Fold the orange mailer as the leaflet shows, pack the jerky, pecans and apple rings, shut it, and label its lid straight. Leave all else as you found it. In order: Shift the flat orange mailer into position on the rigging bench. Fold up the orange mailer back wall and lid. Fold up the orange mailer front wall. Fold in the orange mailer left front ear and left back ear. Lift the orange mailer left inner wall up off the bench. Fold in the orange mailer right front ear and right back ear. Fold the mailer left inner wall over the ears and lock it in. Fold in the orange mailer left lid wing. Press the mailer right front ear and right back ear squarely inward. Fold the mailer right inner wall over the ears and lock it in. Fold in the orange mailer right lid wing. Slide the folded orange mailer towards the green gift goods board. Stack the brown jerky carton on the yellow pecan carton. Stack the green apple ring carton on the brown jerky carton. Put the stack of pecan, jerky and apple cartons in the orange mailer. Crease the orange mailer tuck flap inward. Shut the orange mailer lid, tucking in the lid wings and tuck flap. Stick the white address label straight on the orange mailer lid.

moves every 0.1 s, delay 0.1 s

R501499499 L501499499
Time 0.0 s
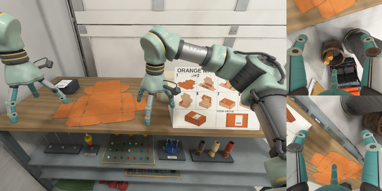C533 R511578347500600500403500476142t500418647i571541647m429541647e577535329 L410567339500600500597500524142t500582647i571459647m429459647e387521273 E487532

R501497499 L501496499
R501491499e498493501 L501491499e502493503
R500482499e498484501 L501482498e502485503
R500474499e498476501 L501474498e502477503
R500469498e498473500 L500469498e503474503
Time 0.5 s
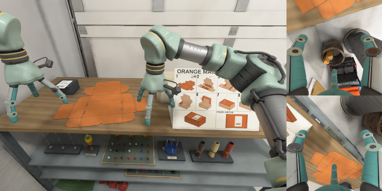C533 R511578347500600500403500476142t500418647i571541647m429541647e577534329 L410567339500600500597500524142t500582647i571459647m429459647e387521273 E487532

R501470498e498473500 L500470499e504473503
R501472499e498475500 L501472499e503475503
R501475500e498477501 L501475499e503477503
R500477500e498478501 L501476499e502479503
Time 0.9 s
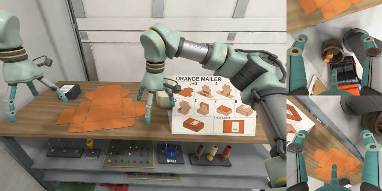C533 R511576347500600500403500476142t500418647i571541647m429541647e577534329 L410566339500600500597500524142t500582647i571459647m429459647e388520273 E487532

R500477499e498479501 L500477499e502479503
R500477498e498479501 L500477499e502479503
R501479498e499480501 L500480498e501480503
R501486498e499486502 L501486498e500486503
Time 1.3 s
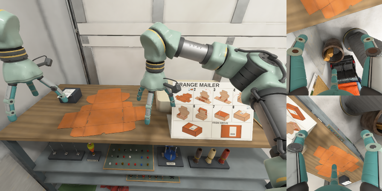C533 R511576347500600500403500476142t500418647i571541647m429541647e577534328 L410565339500600500597500524142t500582647i571459647m429459647e388520272 E487532

R501494499
hold
hold
hold
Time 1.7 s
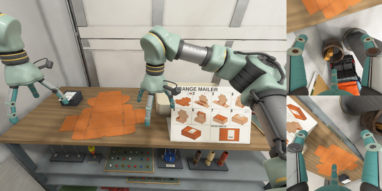C533 R511578348500600500403500476142t500418647i571541647m429541647e577535329 L410568338500600500597500524142t500582647i571459647m429459647e387521273 E487532

hold
hold
B502500499
B507502498
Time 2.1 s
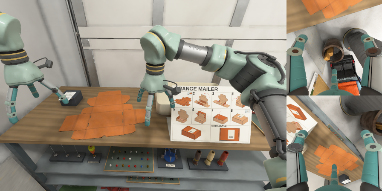C533 R511578347500600500403500476142t500418647i571541647m429541647e577535329 L410567338500600500597500524142t500582647i571459647m429459647e387521273 E487532

B515504495
B524506493
B531507491
B537509489
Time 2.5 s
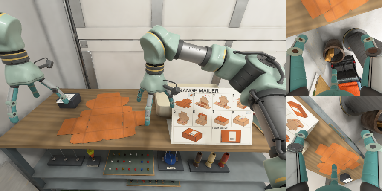C533 R510578349500600500403500476142t500418647i571541647m429541647e576535329 L410567339500600500597500524142t500582647i571459647m429459647e388521273 E487532

B542510487
B547510485
B549511485
B550511485
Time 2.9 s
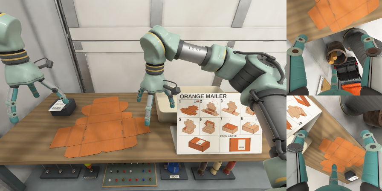C533 R511578348500600500403500476142t500418647i571541647m429541647e577535327 L410567339500600500597500524142t500582647i571459647m429459647e389521270 E487532

B549511485
B547511485
B544511486
B540509487
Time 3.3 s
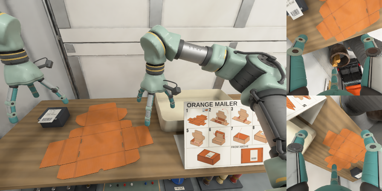C533 R511578347500600500403500476142t500418647i571541647m429541647e578535326 L410567338500600500597500524142t500582647i571459647m429459647e388521269 E487532

B535508489
B528506492
B521505494
B513503496
